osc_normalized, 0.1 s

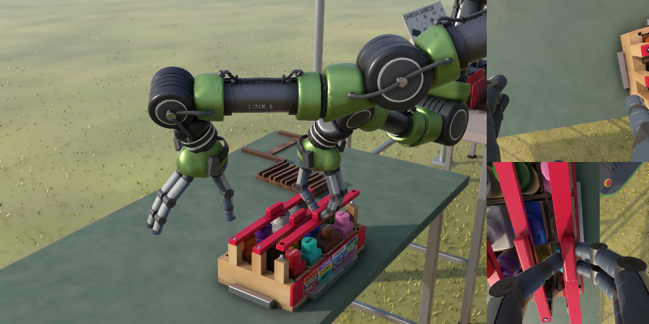R 471 -25 931, -6 7 -100, -67 73 9, 8, tips 0 -12 145, 12 13 146, -12 14 146. L 737 90 995, 17 -3 -99, -92 -36 -15, 126, tips 0 75 145, 12 -74 147, -12 -74 147. Base. Camera 829 1111 1529, -16 -91 -39, -98 18 -1

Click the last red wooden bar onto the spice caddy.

[-0.001, -0.003, 0.000, 0.000, 0.000, 0.000, 1.00, 0.000, 0.000, 0.000, 0.000, 0.000, 0.000, 0.000, 0.000, 0.000, 0.000, 0.000, 0.000, 0.000, 0.000, 0.000, -1.00, 0.000, 0.000, 0.000, 0.000, 0.000, 0.000, 0.000, 0.000, 0.000, 0.000, 0.000, 0.000]
